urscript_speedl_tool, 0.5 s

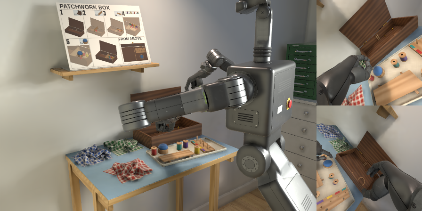R 186 331 1447, 0 100 0, -83 0 56, 45, tips 15 17 124, 24 76 125, 6 77 125, -10 40 66, -21 39 59. L 34 494 1273, -6 99 12, 45 13 -88, 0, tips 33 -78 94, 28 -109 121, 5 -40 64, -10 -38 59, -22 -37 55. Base. Camera 604, 0 26 97, 100 2 0

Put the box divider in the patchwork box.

speedl(in_tool([0.001, 0.000, 0.000, 0.00, 0.00, 0.00]), a=5) # right
rq_move(135) # right
set_thumb([0.000, 0.000, 0.000]) # right
set_index([0.000, 0.000, 0.000]) # right
set_middle([0.000, 0.000, 0.000]) # right
set_ring([0.000, 0.000, 0.000]) # right
set_little([0.000, 0.000, 0.000]) # right
speedl(in_tool([0.003, 0.068, 0.038, -0.21, 0.01, 0.00]), a=5) # left
rq_move(255) # left
set_thumb([0.000, 0.000, 0.000]) # left
set_index([0.000, 0.000, 0.000]) # left
set_middle([0.000, 0.000, 0.000]) # left
set_ring([0.000, 0.000, 0.000]) # left
set_little([0.000, 0.000, 0.000]) # left
set_base([0.000, 0.000, 0.000])
